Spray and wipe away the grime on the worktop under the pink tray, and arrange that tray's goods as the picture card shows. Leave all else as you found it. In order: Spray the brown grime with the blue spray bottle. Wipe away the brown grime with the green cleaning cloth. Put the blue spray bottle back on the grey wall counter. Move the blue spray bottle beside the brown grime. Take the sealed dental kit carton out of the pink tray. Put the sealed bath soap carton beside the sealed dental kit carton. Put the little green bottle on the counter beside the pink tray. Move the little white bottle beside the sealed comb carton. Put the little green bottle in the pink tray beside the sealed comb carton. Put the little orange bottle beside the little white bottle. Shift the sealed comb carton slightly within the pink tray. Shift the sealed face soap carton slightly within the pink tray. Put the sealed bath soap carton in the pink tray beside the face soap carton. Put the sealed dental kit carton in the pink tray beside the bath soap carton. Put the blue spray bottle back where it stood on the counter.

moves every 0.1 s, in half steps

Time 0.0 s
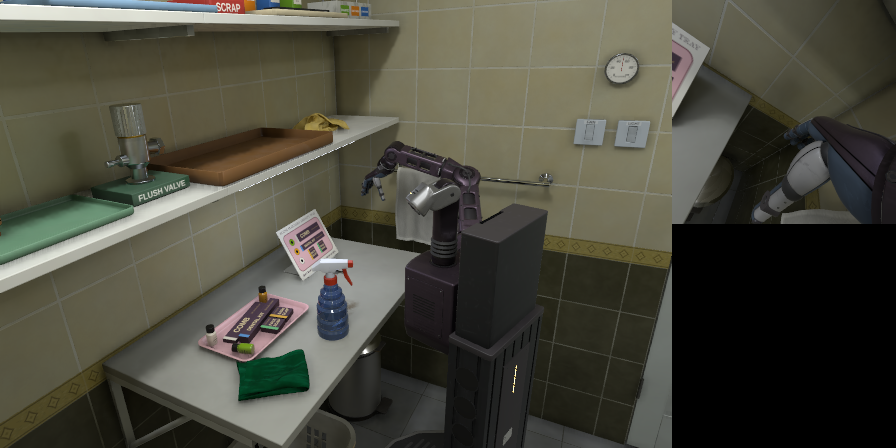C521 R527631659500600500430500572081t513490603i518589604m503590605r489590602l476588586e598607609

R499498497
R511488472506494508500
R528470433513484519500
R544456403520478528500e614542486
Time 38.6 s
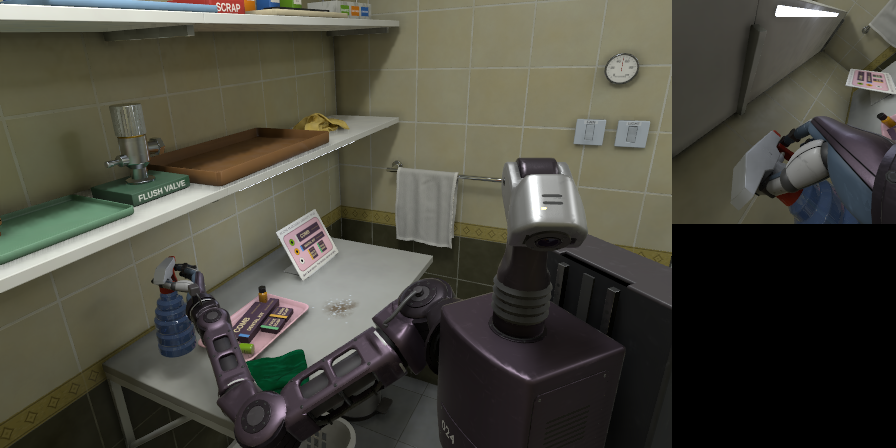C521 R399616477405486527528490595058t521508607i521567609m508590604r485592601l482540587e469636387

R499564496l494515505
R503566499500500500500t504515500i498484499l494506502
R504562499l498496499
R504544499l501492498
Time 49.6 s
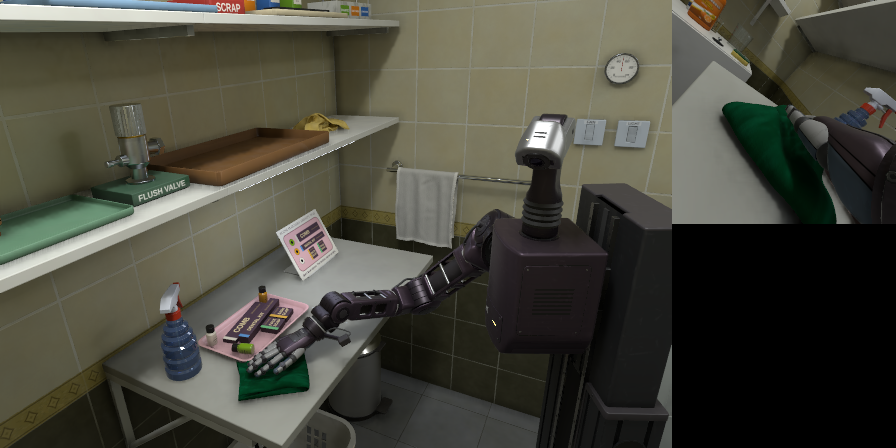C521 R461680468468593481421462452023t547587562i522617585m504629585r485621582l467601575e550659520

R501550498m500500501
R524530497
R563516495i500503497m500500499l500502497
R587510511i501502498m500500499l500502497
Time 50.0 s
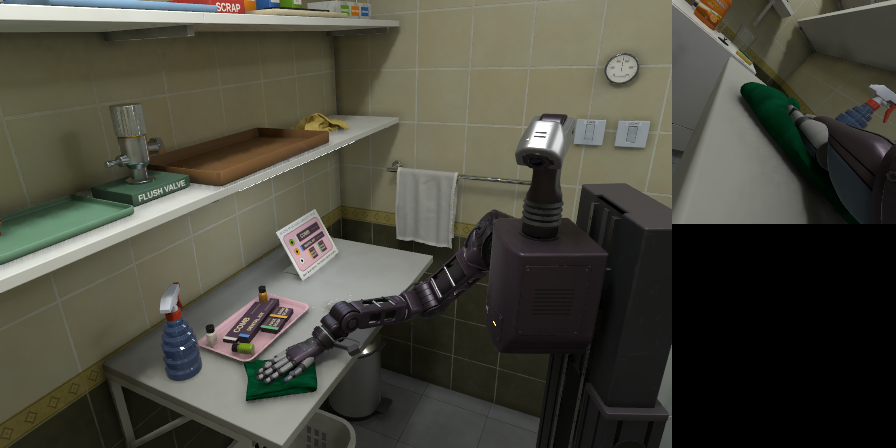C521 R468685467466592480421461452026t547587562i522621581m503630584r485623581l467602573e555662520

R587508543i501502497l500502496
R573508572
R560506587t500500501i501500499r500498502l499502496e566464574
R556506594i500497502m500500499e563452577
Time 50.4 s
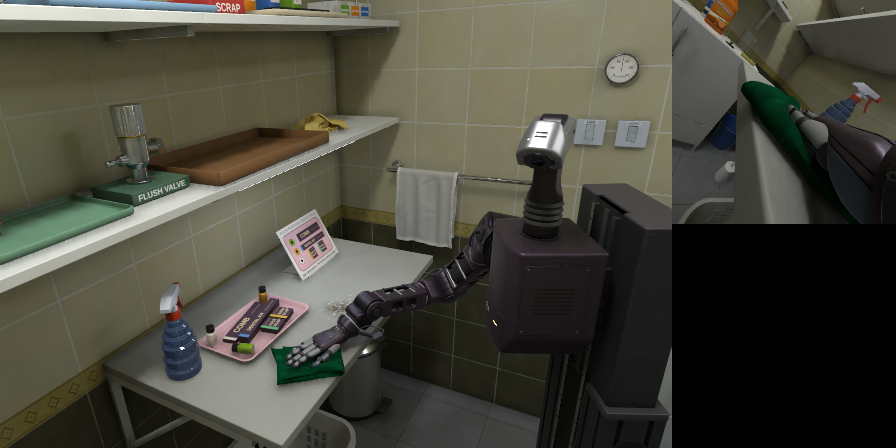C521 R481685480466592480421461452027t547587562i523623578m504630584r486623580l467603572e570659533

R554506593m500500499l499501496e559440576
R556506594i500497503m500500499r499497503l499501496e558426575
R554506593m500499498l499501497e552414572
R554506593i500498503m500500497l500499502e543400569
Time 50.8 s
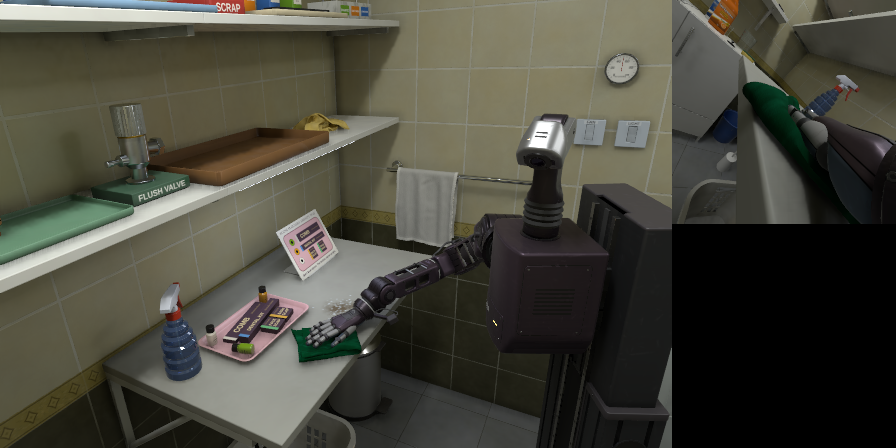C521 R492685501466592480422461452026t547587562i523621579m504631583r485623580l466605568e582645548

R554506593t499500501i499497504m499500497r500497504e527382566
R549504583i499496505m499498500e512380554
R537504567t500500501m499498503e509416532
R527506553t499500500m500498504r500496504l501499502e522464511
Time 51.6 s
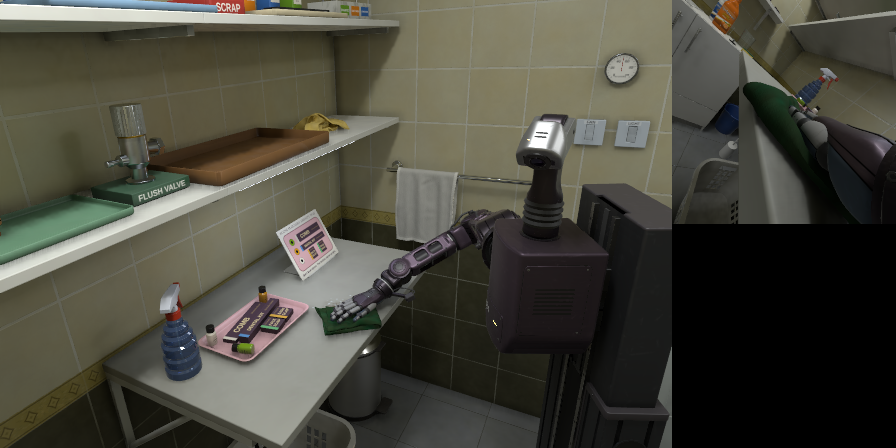C521 R506685525466592481421461452025t545588562i523621580m504630583r486622581l467604571e597625558

R571506573t502499501m500497505l500499500
R577506575
R577506573t503499500e567508473
R569506566m500496504
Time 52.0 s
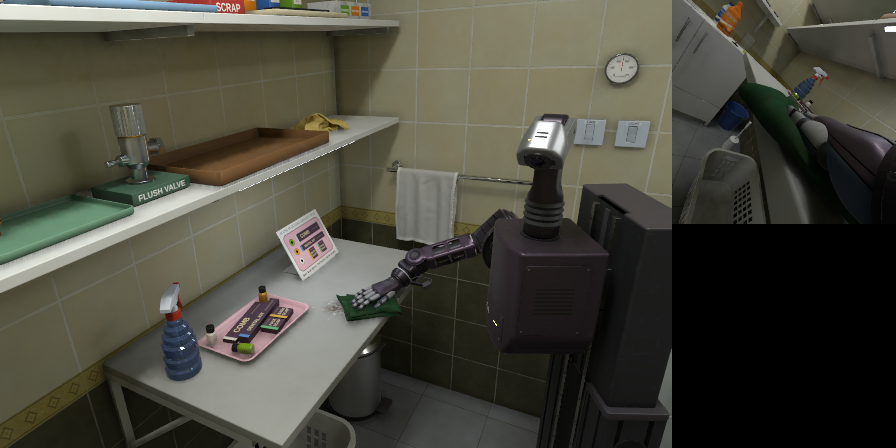C521 R523685542466592480421461452026t547587563i522621581m503630585r485622582l467603571e613630552

R517506525i500496505r499496504l499499501
R461508483
R428508458
R417508450m501497503
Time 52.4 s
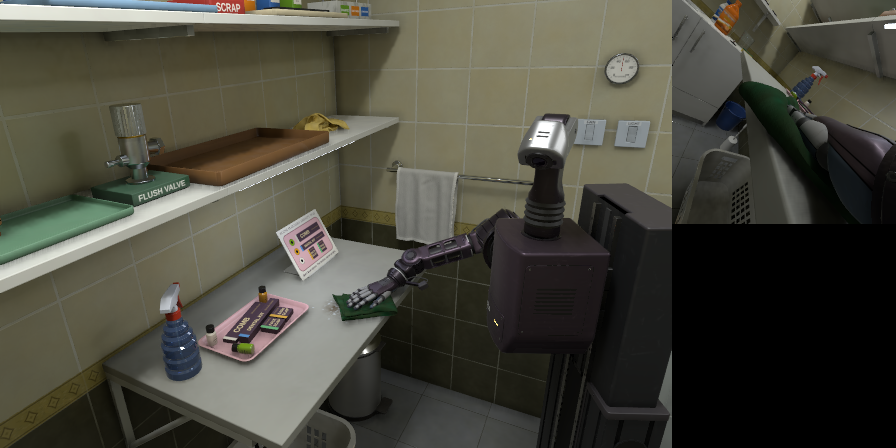C521 R516685539465592480422460453025t547587563i523621582m503629585r484621582l466602572e610630553

R420506449i499497503r500496504l500500501e416478532
R429506458
R474506496t499500500
R522508536i500496503r500497503
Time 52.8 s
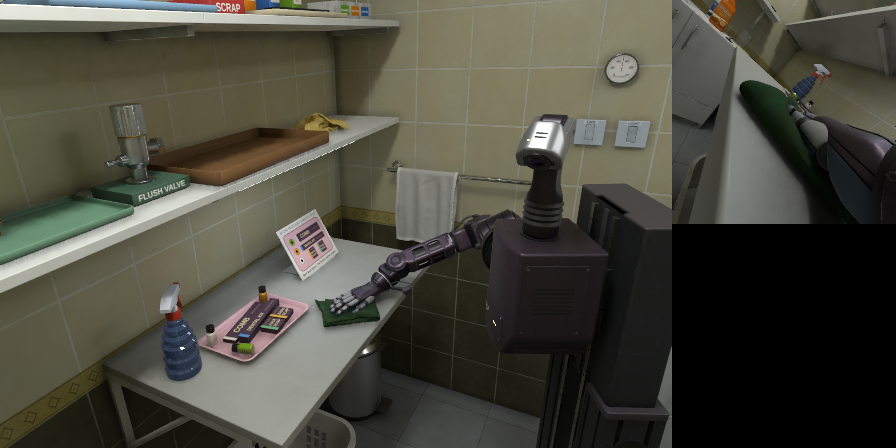C521 R505684534465592480422460452025t547587563i523620582m504629585r485621582l466603572e599629556

R552508561r500497503
R559506570m501497504
R558506569i499497504l501500500e535500490
R550508560i499497504e525496493
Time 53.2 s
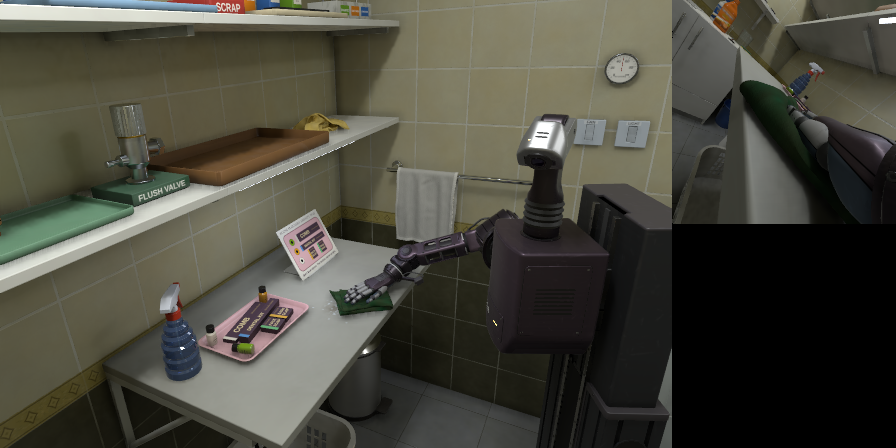C521 R517684549466592480422461452025t546587562i523620581m504629585r485621582l467603572e607630553

R512508516
R471506472m500496504
R444506444
R438508438m500496504
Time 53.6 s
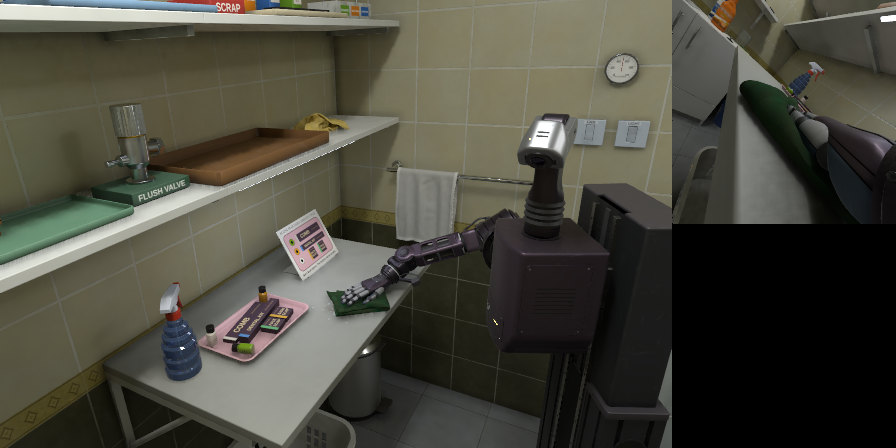C521 R512685545465592480421460453025t546587562i522620581m504629585r485621582l467603572e605630554

R438506438
R446506447r500497503l499499500
R479506493e472490510
R512506535i500497504
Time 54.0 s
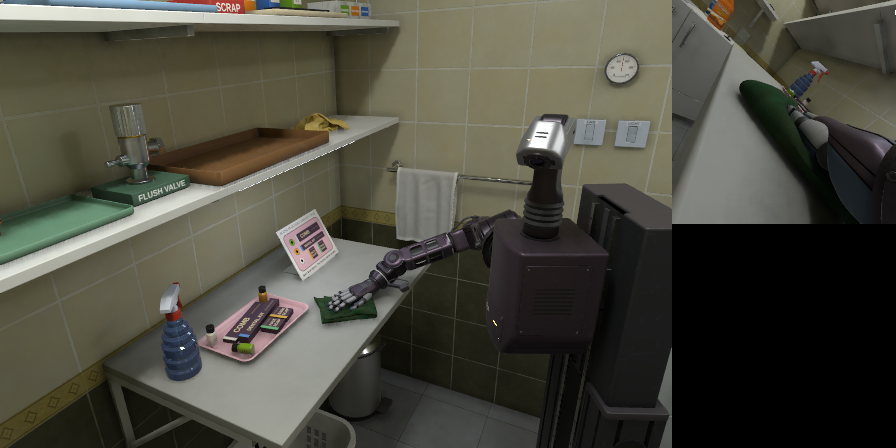C521 R504684539466592480422460452025t547587562i522620581m504629585r485621582l466603571e597630556

R519508540i500497504
R511508518r500498503l500500501
Ri500497503
Ri499498503m500496505l500500501
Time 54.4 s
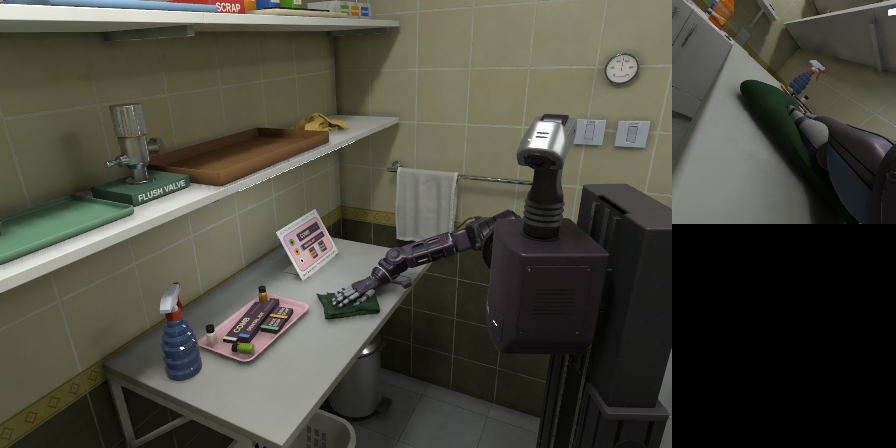C521 R506685543466592480422461452026t546587562i523621581m504629585r485622582l466603572e599630556

Ri499497503
R508506515i499496504
R521506545l500500499
R533506567m500495505
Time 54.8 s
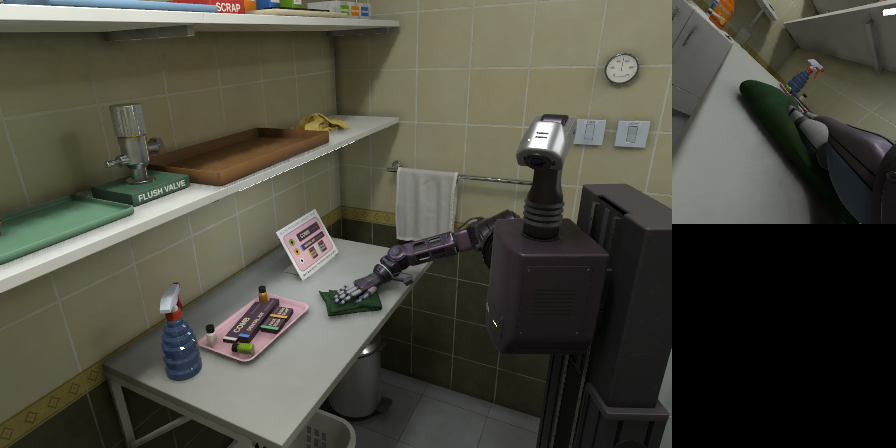C521 R509684549466592480422461452025t546587562i523621581m504629585r486622582l466603571e600631555

R538508577i499496504r499497504l500500499e504500499
R519508544m499495505l500499501
R486506485l500500501
R462506435t499501500
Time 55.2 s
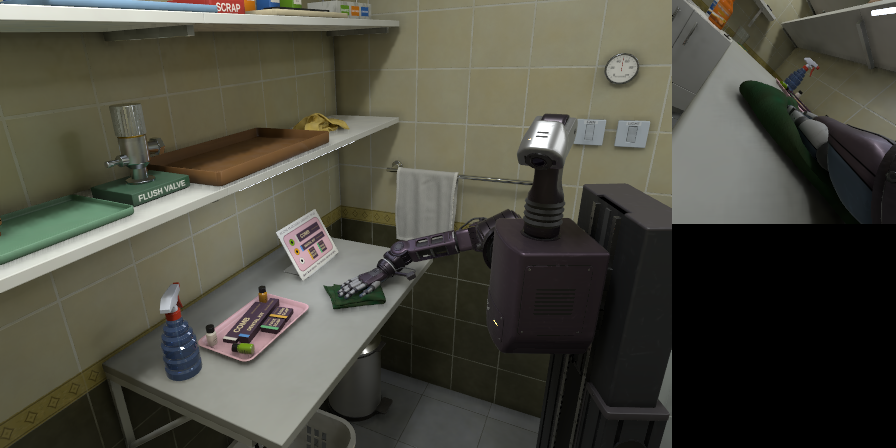C521 R510684554465592480421460453025t546587562i522620582m503629586r484621583l466604571e601631555

R452508415t498501500r500497502
R453508411
R456508410t498500500r501497501l500501499e460484512
R458508409i501497503m501496505r501498502
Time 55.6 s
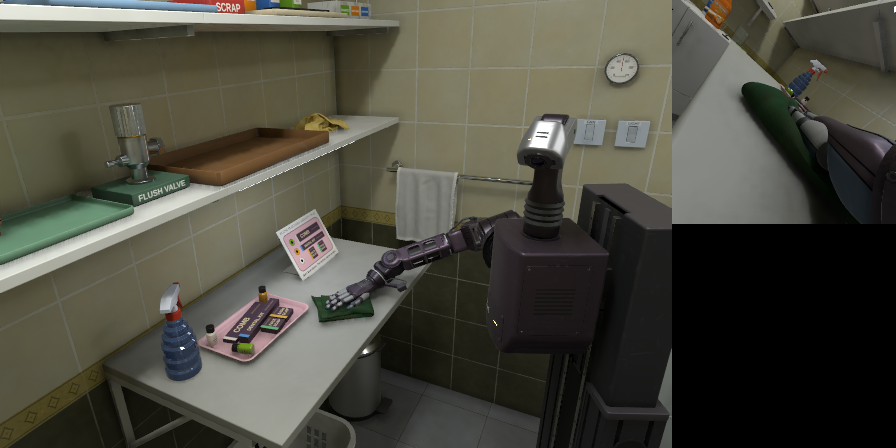C521 R502685539465592480421460453024t544588562i521620582m502629586r484621582l466604571e596630556

R463508408m502496505
R463506406502498494500r502497504
R465506407t499500500i502497504m502495505r502497503
R468508410t498501500
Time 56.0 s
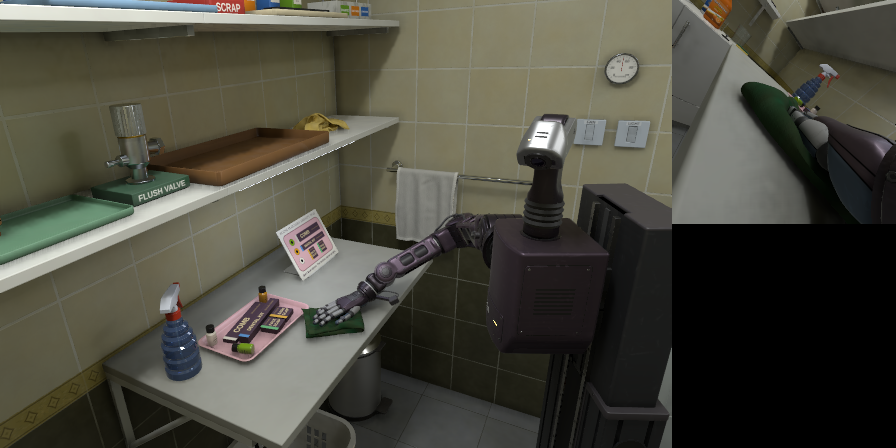C521 R494685519465592481421460453024t543588562i522621581m503629586r485621582l466605570e585627558

R471508413t499500500e453520489
R471508415m502495505r501498503e469558473
R467508414t499500500r501497504e476582458
R469506421t500500501r501498503e474578456
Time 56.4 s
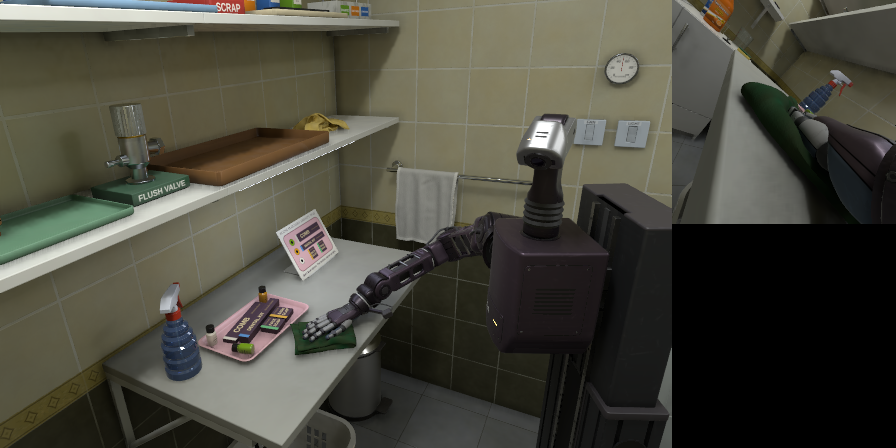C521 R488684503465592480421460453024t543588562i523620582m504629586r485621582l466605570e578636553

R481506448
R492508479t502500500
Rt503499500
Rt503499500
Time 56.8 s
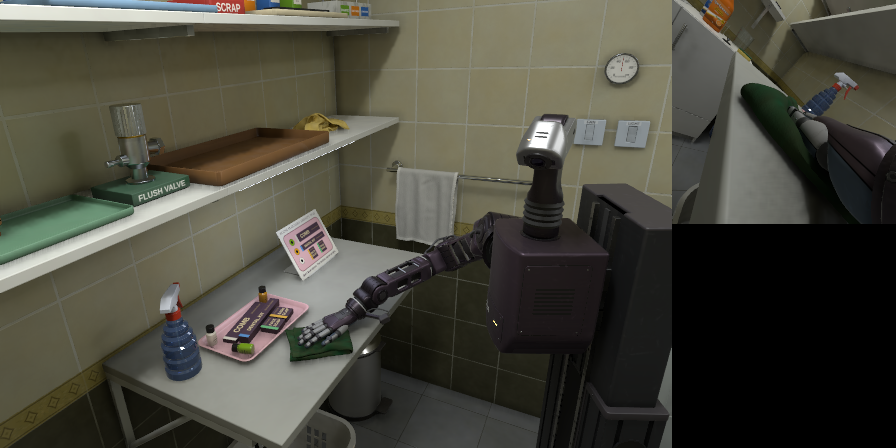C521 R486684499465592480421460453024t545588562i523620582m504628586r485622582l466605570e576642549

hold
Ri500497502
R492508472t501500500
R477508440t501500500
R468508416t501500500
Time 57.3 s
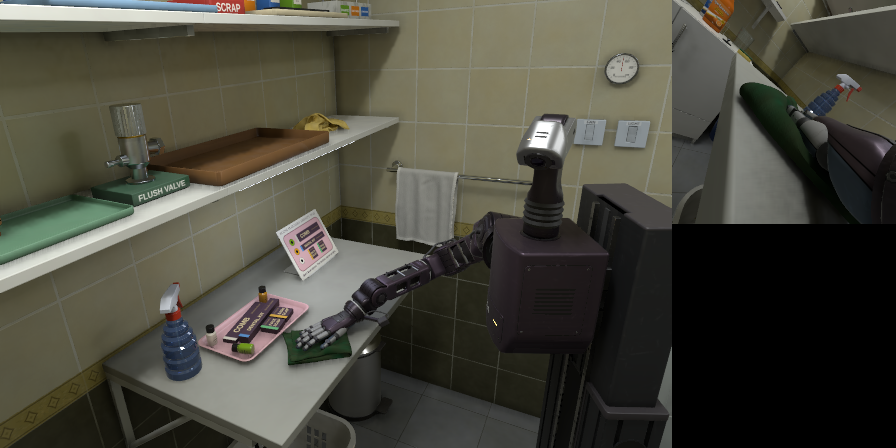C521 R485684496466592480421460453024t546587563i523620581m504628586r485622582l466605570e574646546

R464508409t501500500i500498503m500496504
R466508409t502499500
R466508411t502499500
R457508419t501500500
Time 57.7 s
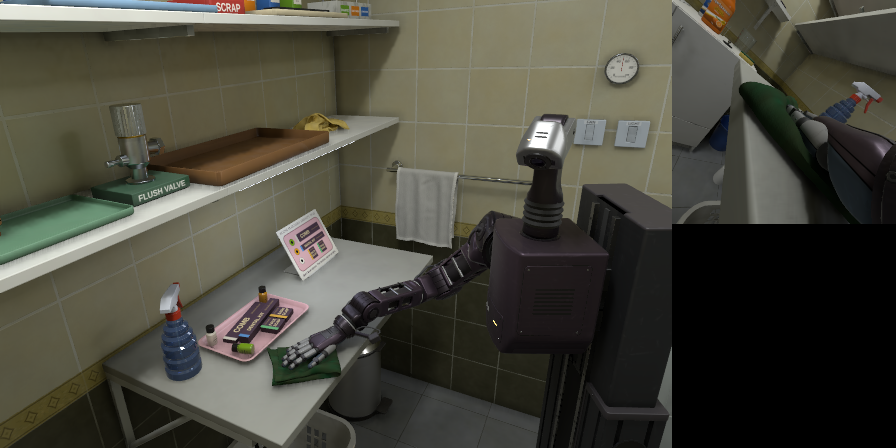C521 R477685477466592480421460453025t548587562i523620581m504629586r485622582l466605570e566658533

R447508430m501496504
R432508457t499500500
R419508484
R435500500t499500500m500497504r500498502
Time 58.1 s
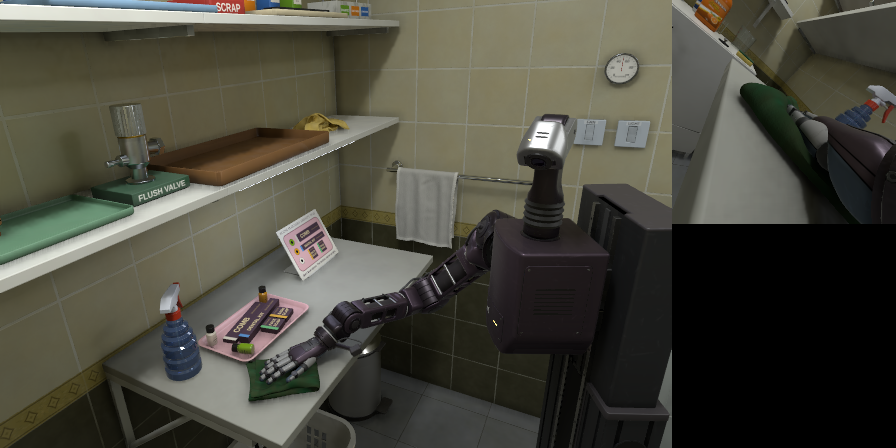C521 R467684467466592480421460453025t547587562i523620582m505628585r486622582l466605570e553659523

R467486504i499498502
R491454501m499497504
R500416500i498499501r499499501
R501392496i499501499m499501499r499501499
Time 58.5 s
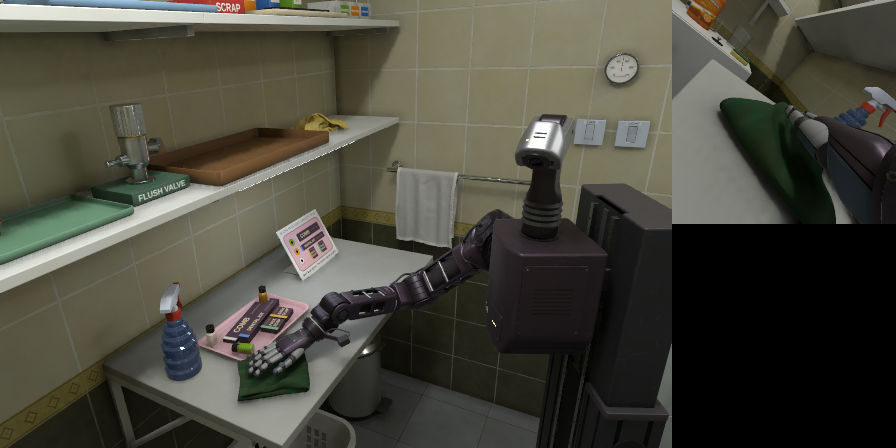C521 R460676468467593481421462452022t547587562i522618583m504626589r486620584l466605570e548656523

R501384496i500502498m500503497
R501416498r500502498
R501462498m500502498
R501492498
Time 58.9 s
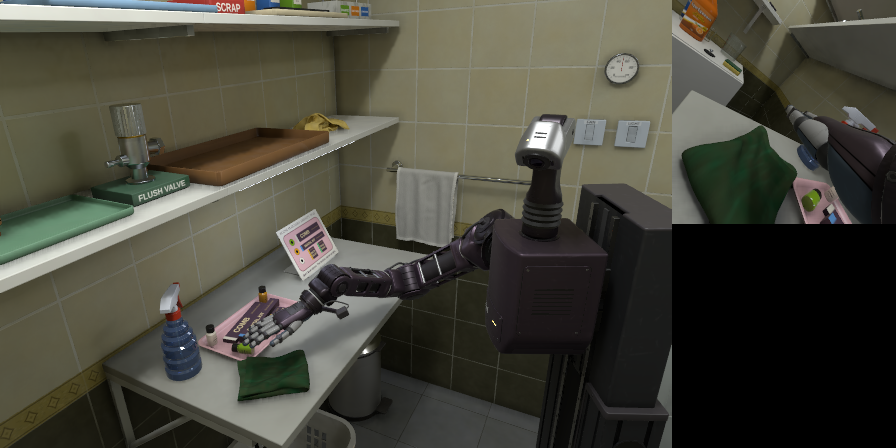C521 R460660468468593481421462452025t547587562i522620582m504629586r485621582l466605570e543650525

hold
hold
Rt501500500m500501498
Rt512490506i499495506m500498502r500499501
Rt519468520i497485514m500491508r501494506l501498503
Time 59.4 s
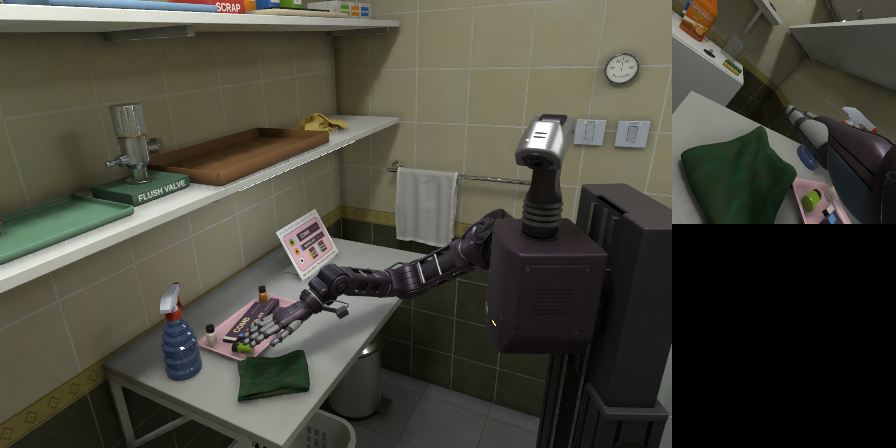C521 R460659468468593481421463452026t550586563i522620583m504628587r485622582l466605570e543650525

Rt507443535i496477519m499474516r502488511l504493508
Rt476425537i497477515m499470514r503481514l507488512
Rt453433525i498482510m500472508r503477514l508487511
Rt456455509r502481509l506492507
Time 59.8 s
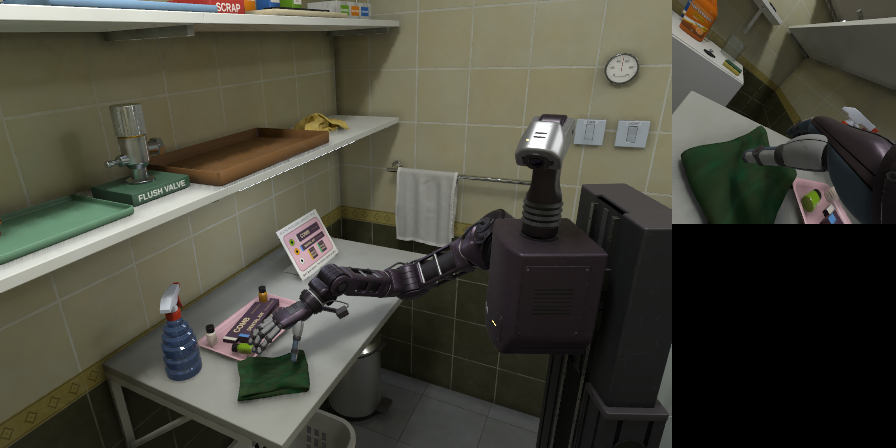C521 R460659468468593481421463452069t541513605i518594602m503596605r488603597l473594581e543650525

Rt474476498r501488505
Rt488489497l501498502
R507498511496504501500l501498502
R521494551484516505500
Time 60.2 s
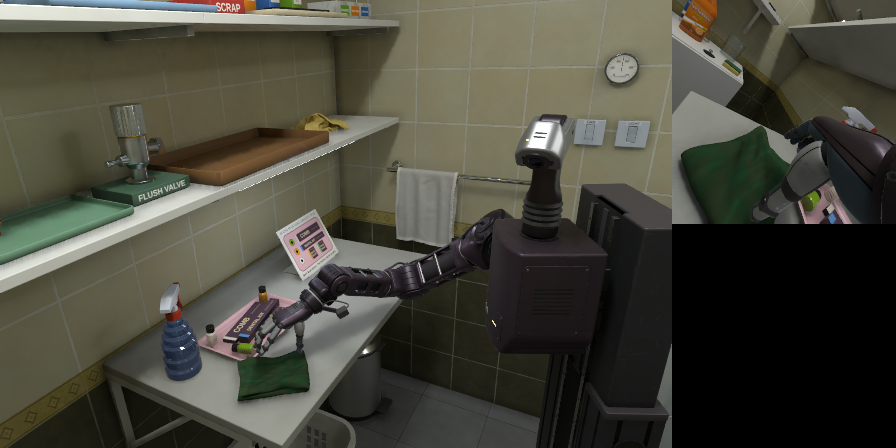C521 R460659468468593481420462452081t514490604i518589604m504590605r489591602l475590585e544650526

R534490589472526510500
R543488608465532512500
R543488607463534511500
R541488606463534511500
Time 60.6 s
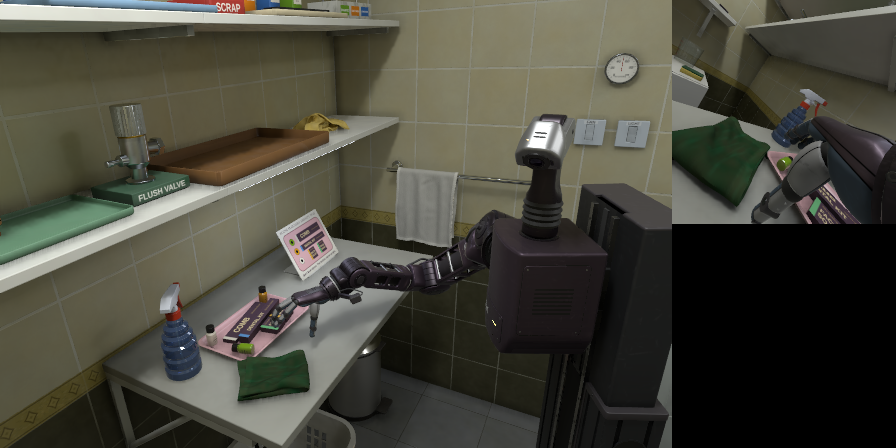C521 R467657486458585469417450477081t513489603i518589604m504590605r489591602l476588586e563653536

R540490603465532510500
R540490603465532510500
R540490603465534512500
R541490608463536511500
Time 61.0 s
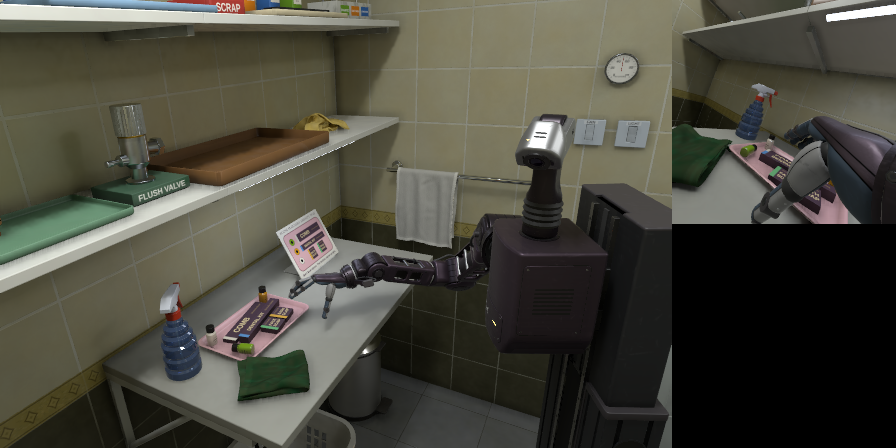C521 R475654510442571460420442514081t513489603i518589604m504590605r489591602l476588586e582654541

R541492606463534511500
R540492605465534510500
R540492605465534510500
R540492603463534511500
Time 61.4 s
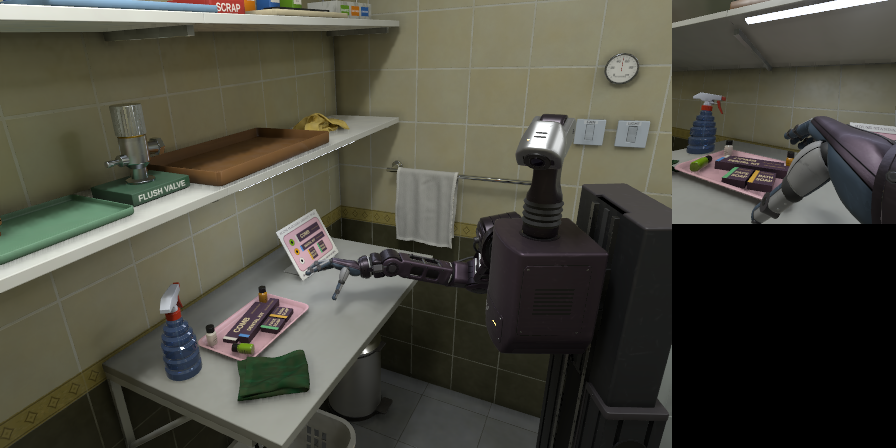C521 R483651532427555459431444546081t513489603i518589604m504590605r489591602l476588586e596656539

R540492603463534511500
R540494605463536511500
R538494603463536509500
R538494603463534509500
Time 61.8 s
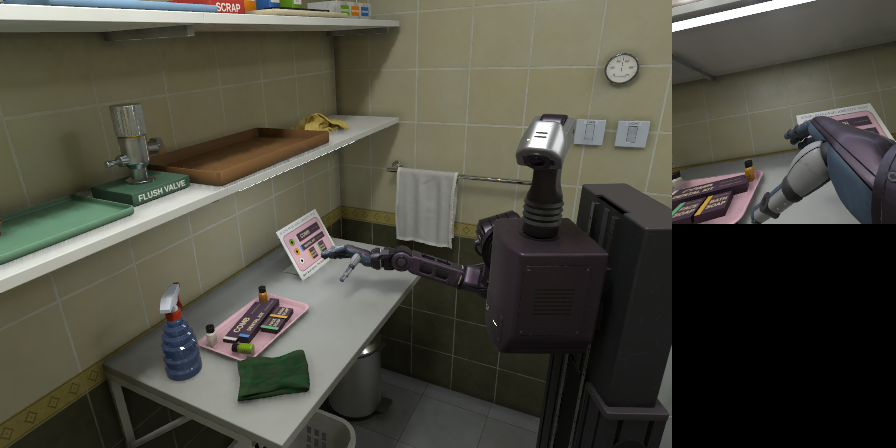C521 R491649553415539466450455574081t513489603i518589604m504590605r489591602l476588586e602659533

R538492603463534511500
R538492603463536511500
R538492603463536511500
R537492600463534509500
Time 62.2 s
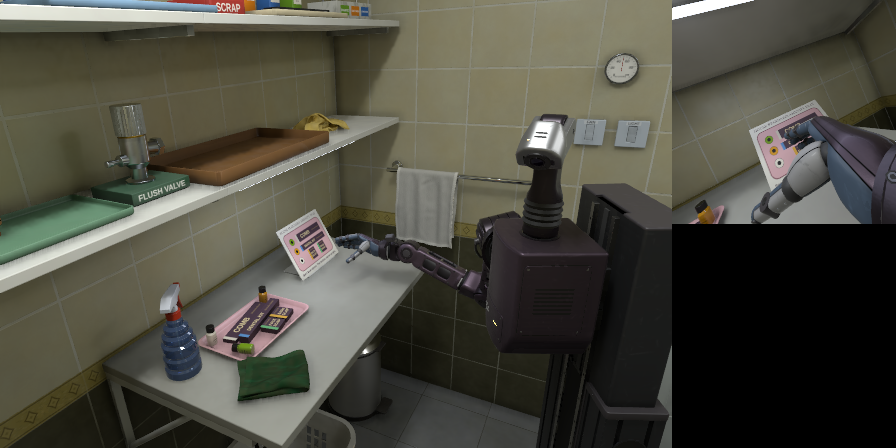C521 R498646573406526477469471591081t513489603i518589604m504590605r489591602l476588586e600664528

R537492600463534509500
R536492602463534511500
R532494590467530510500
R517496552479520506500
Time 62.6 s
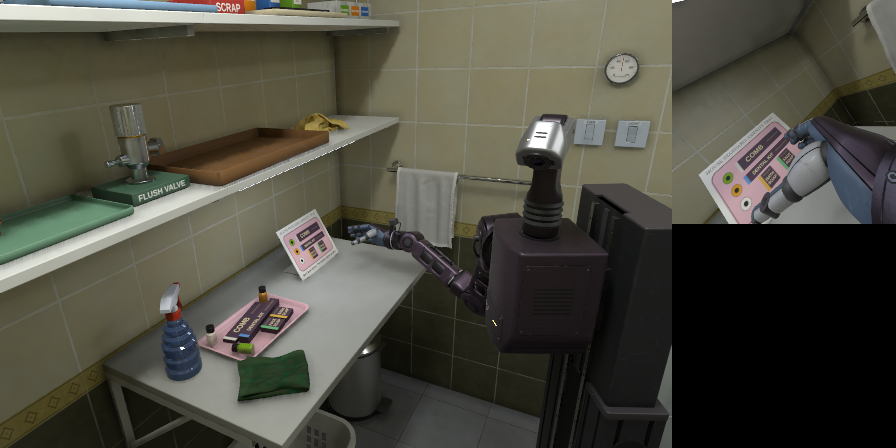C521 R506644596401514495495497600081t513489603i518589604m504590605r489591602l476588586e592665528

R505498516
hold
hold
hold
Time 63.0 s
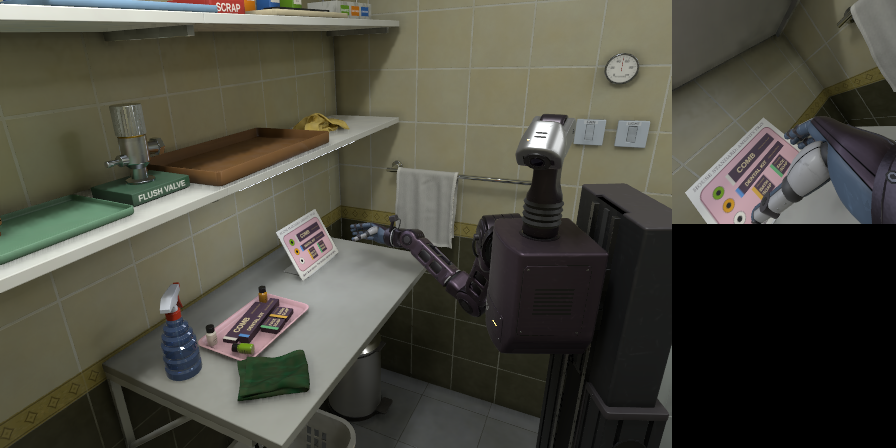C521 R507643599401514499499500600081t513489603i518589604m504590605r489591602l476588586e589665527

hold
hold
R497500497
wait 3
B501501501
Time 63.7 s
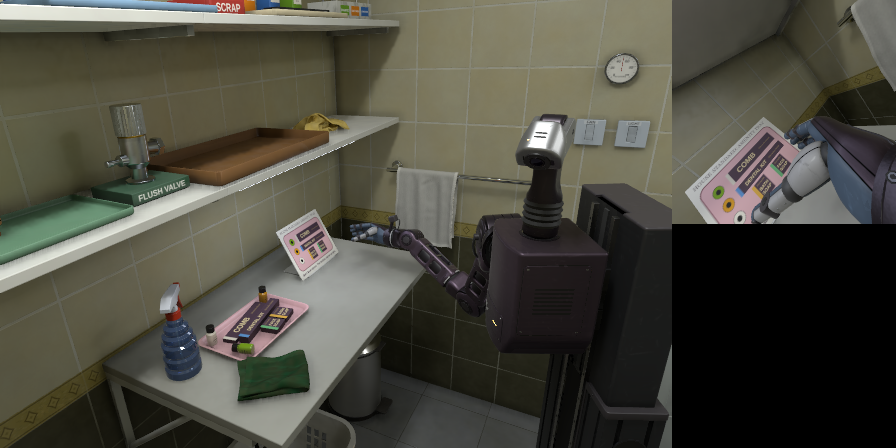C521 R507644599401514499499500600081t513489603i518589604m504590605r489591602l476588586e589666527

B505506506
R499500497 B511515515
B518525526
B524535535
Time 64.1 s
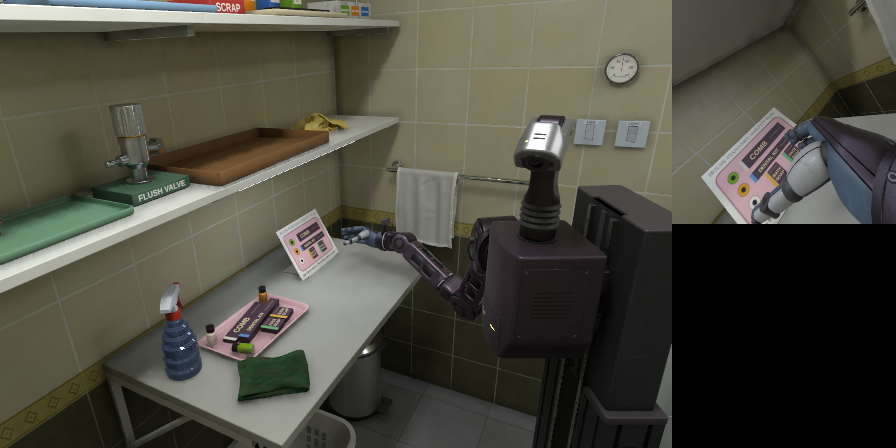C521 R496644590401514495495500600081t513489603i518589604m504590605r489591602l476588586e581666521

B530542542
B534549548
B536552552
B536554554
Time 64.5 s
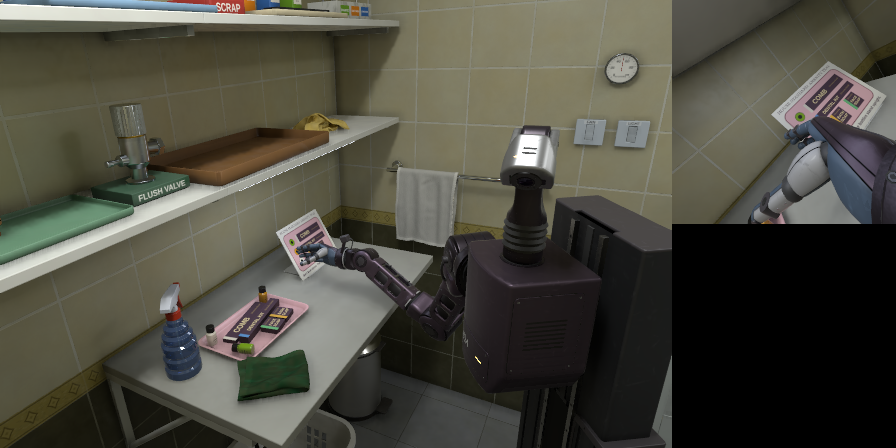C521 R462644554403514481481500598081t513489603i518589604m504590605r489591602l476588586e556666498

R501498498 B537555554
B536554553
B534550550
B531545546
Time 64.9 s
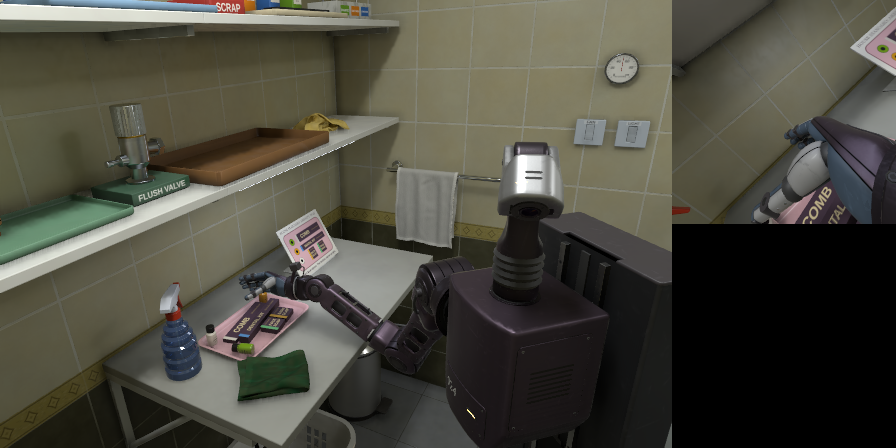C521 R430644508407514466466500594081t513489603i518589604m504590605r489591602l476588586e532666468

B527539539
B522531531
B515521521
B508511512
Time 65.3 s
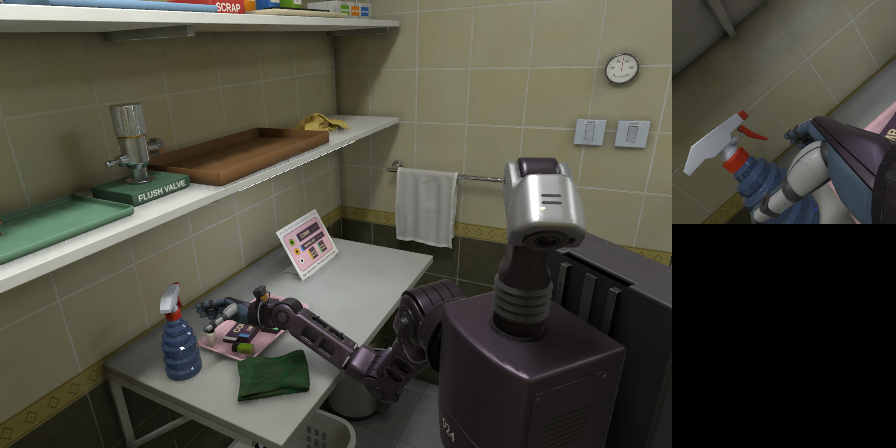C521 R415644480410514458458500591081t513489603i518589604m504590605r489591602l476588586e519665449

hold
hold
hold
hold
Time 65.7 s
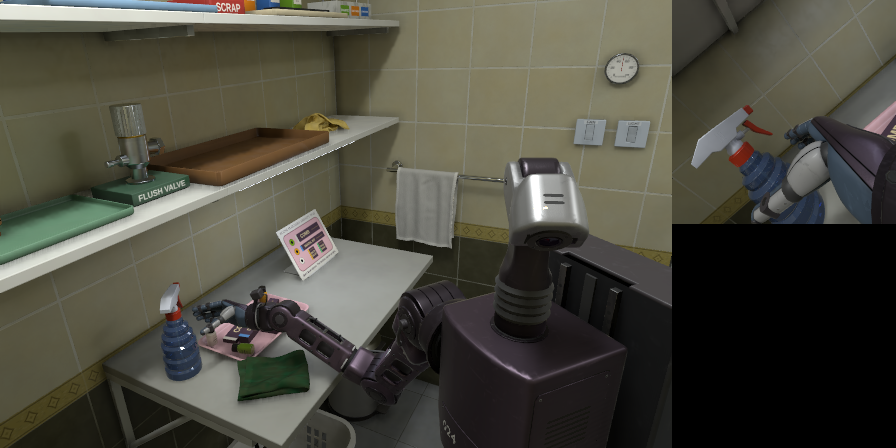C521 R413644478411514457456500590081t513489603i518589604m504590605r489591602l476588586e518665448

hold
hold
hold
R479502493
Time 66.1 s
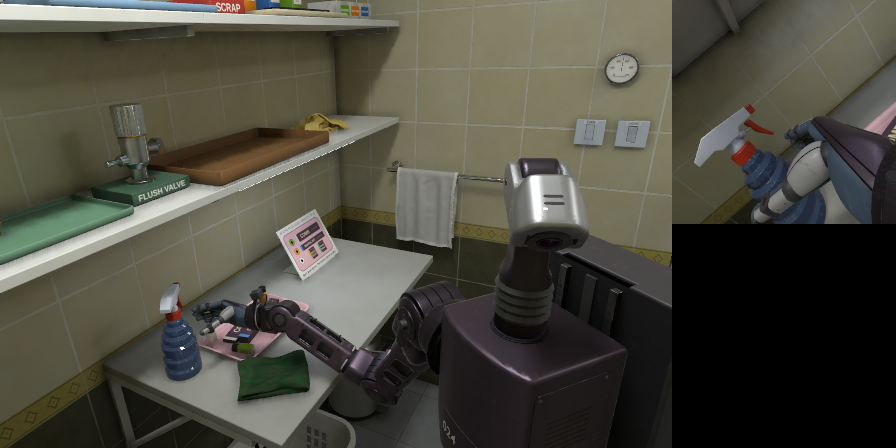C521 R413644477411514457456500590081t513489603i518589604m504590605r489591602l476588586e518666447

R458504486
R449504481
R454504481
R458504480
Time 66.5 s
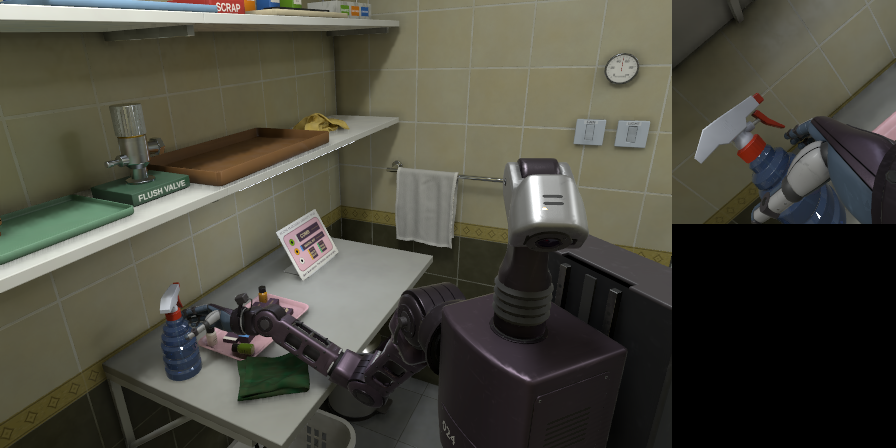C521 R404645474411514457456500590081t513489603i518589604m504590605r489591602l476588586e511664445

R464504480
R477504486
R492500493
hold
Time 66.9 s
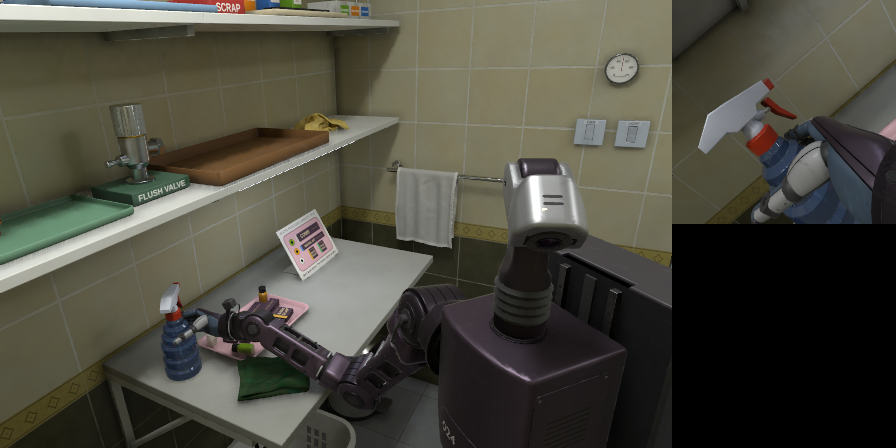C521 R399646472411514457456500590081t513489603i518589604m504590605r489591602l476588586e506664443

hold
hold
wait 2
R504498501
hold
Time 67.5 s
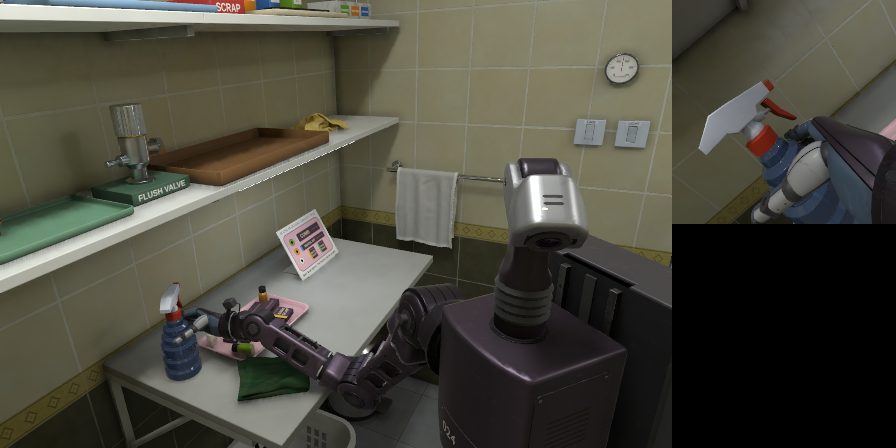C521 R399646472411514457456500590081t513489603i518589604m504590605r489591602l476588586e506664443

hold
hold
Rt500510501i500495501m500493500r500493500l500496502
Rt500516501i500488501m500487500r500487500l500491505
Rt500515501i500487501m500487500r500488500
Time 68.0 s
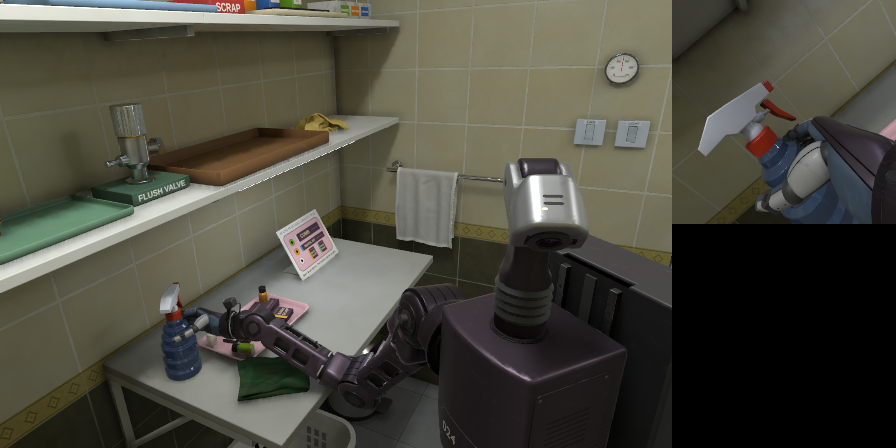C521 R400646472411514457456500590068t513501604i518580606m504581605r489581602l476583589e506664443

Rt500512500i500488500m500487500r500488500l501494503
Rt500512500i500489500m500488500r500487500l500504498
Rt500508500i500489500m500488500r500488500
Rt499500500i500489500m500502500r500501500
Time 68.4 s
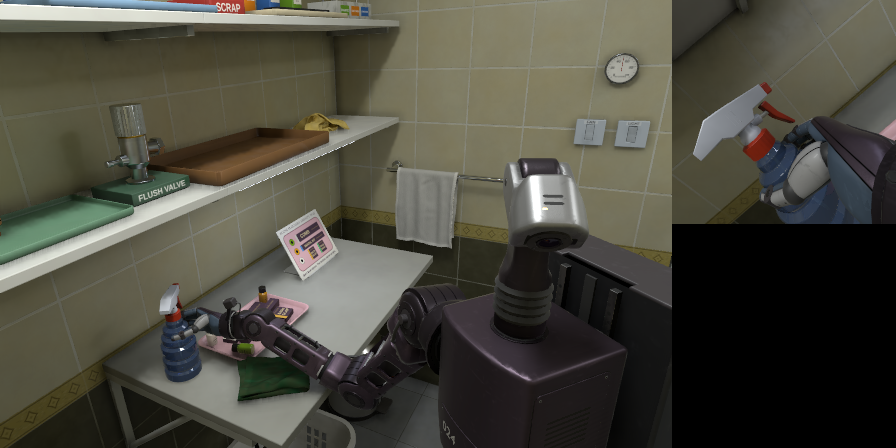C521 R400645472411514457456500590052t513505604i518568606m504572605r489573602l476584588e506664443

Ri500488500
Rt501521498i500494499m499496499r501498500l500499500
Rt503540491i499486496m500487498r501495500l500498501
R501494498t505553481i499478493m500483497r501493500
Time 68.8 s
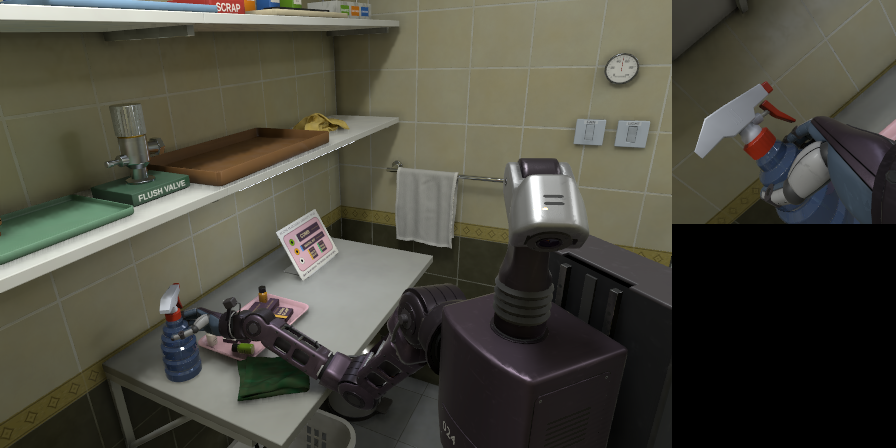C521 R400645472411514457456500590047t513508604i517565605m504571605r489574602l476584588e506664443

R501466498t505549481i499476492m500485497r500492500l500501499
R501434498t505549480i500472491m499484497l501500500
R503414499l500501500
R511412499t504547480i501470491r502491499l501487505
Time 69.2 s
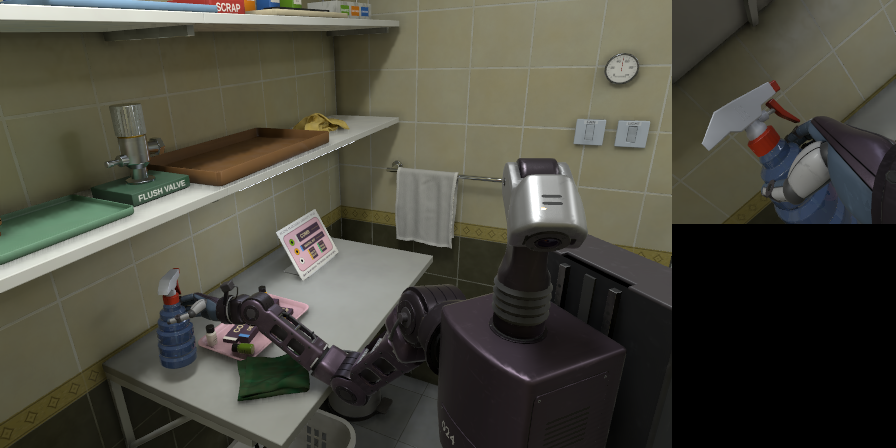C521 R400633472411514457456500590045t513510605i517566605m504569605r488574602l476585588e503662444

R530422505500512500500m499486497l500499500
R554438515500526500500l500497501
R582464525500540500500r502490499l499498501
R604486529502550501500
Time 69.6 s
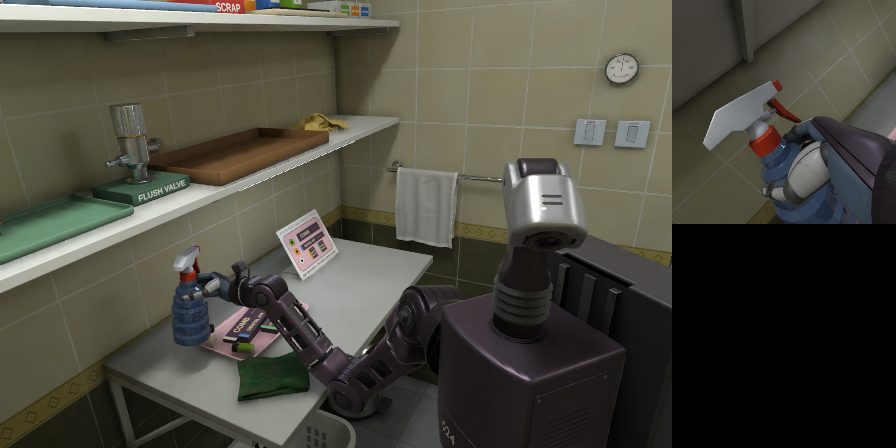C521 R412623477404514476476500597044t513511604i520566605m504569605r488574602l477576591e502663440

R614498533502556501500e525540437
R613500534499556502500l500498501
R612500536499556502500
R610498536500556500500
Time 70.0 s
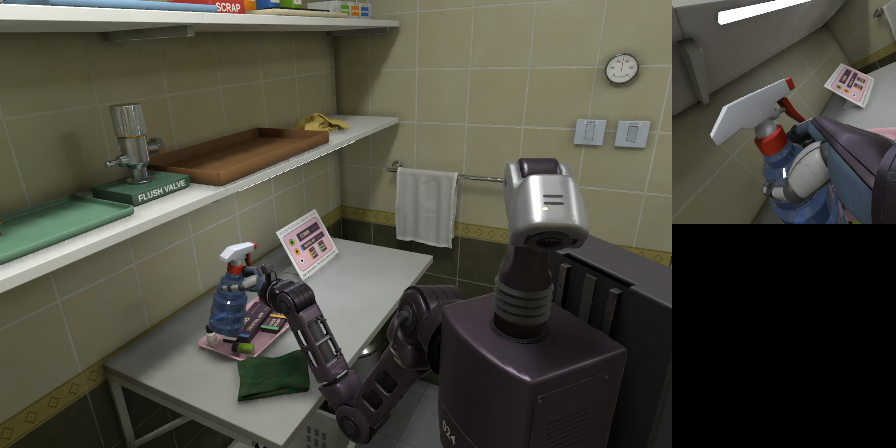C521 R432623484401514509510500600043t513512604i520565606m504569605r488575602l477573592e505670427

R611498534500556500500e502512448
R609498533500556500500e500508456
R608500535500556500500e494504460
R607500534501556498500e488502467
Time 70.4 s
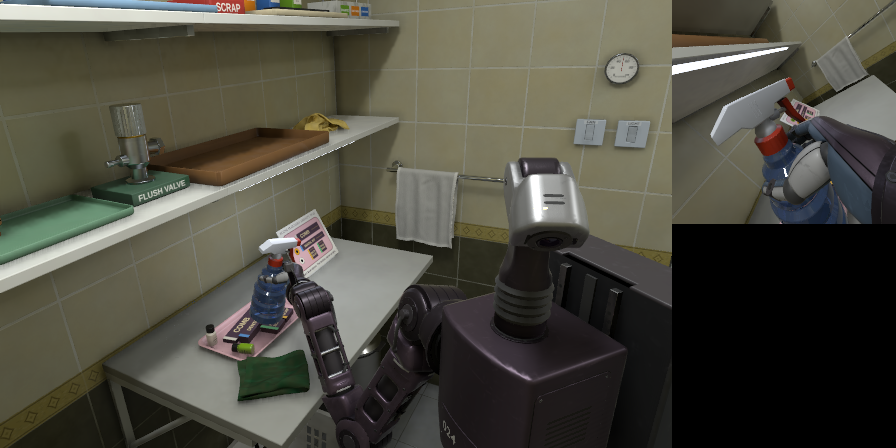C521 R457623494415514550551501586043t513512604i520566606m504569605r488575602l477573592e505672418

R606500536501556498500
R606498536502556501500m499485497r503489500l500499500
R606498536502556501500e480492489
R602504535500554500500e484492499
